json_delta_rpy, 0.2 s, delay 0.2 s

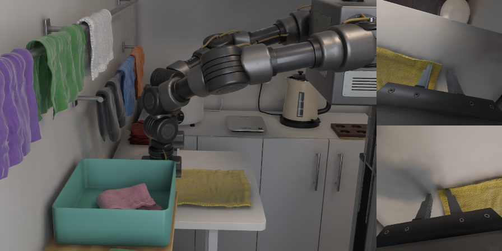R 589 -5 15, -2 5 -100, -100 0 2, 34. L 590 223 15, -2 0 -100, 100 0 -2, 34. Base. Camera 497 1540 645, 2 -95 -30, -100 -2 1

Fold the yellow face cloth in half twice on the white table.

{"right": {"position": {"x": -1.0, "y": -0.5, "z": -0.5}, "grip": 0.27}, "left": {"position": {"x": -1.5, "y": 0.3, "z": -0.5}, "rotation": {"roll": -0.4, "pitch": -0.3, "yaw": 0.0}, "grip": 0.28}}
